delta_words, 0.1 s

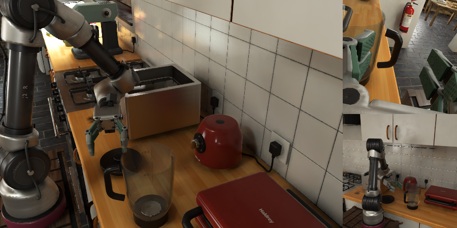R -185 483 715, 13 25 -96, -99 3 -13, 78. Camera 676, -1 47 88, 100 1 0

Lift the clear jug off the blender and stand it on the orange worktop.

R left 1 up 5 away 4 tipnear 1 open 34
